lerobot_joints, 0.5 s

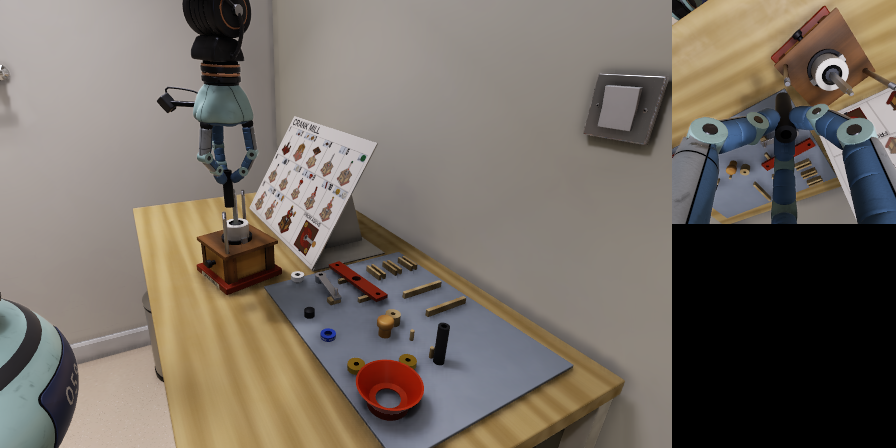R joints -26 11 119 1 46 -8, 357 186 235, -1 4 -100, 84 55 1, 10, tips 0 -12 146, 12 6 147, -11 7 146. Torso joints 317. Base. Camera 210 -494 428, 43 81 -39, 89 -46 3
{"j1.pos": -26.1, "j2.pos": 10.7, "j3.pos": 118.9, "j4.pos": 0.8, "j5.pos": 46.0, "j6.pos": -7.7, "grip.pos": 7, "thumb_x.pos": 0.0, "thumb_y.pos": -12.2, "thumb_z.pos": 145.6, "index_x.pos": 12.1, "index_y.pos": 6.4, "index_z.pos": 146.7, "middle_x.pos": -11.0, "middle_y.pos": 6.7, "middle_z.pos": 145.6, "t1.pos": 316.6, "forward.pos": 0.0, "left.pos": 0.0, "turn_left.pos": 0.0}

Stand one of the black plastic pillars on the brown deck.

{"j1.pos": -27.8, "j2.pos": 10.8, "j3.pos": 120.0, "j4.pos": 1.7, "j5.pos": 44.9, "j6.pos": -6.7, "grip.pos": 0, "thumb_x.pos": 0.0, "thumb_y.pos": 2.1, "thumb_z.pos": 137.5, "index_x.pos": -9.2, "index_y.pos": -6.3, "index_z.pos": 132.6, "middle_x.pos": 7.2, "middle_y.pos": -2.3, "middle_z.pos": 134.6, "t1.pos": 316.6, "forward.pos": 0.0, "left.pos": 0.0, "turn_left.pos": 0.0}
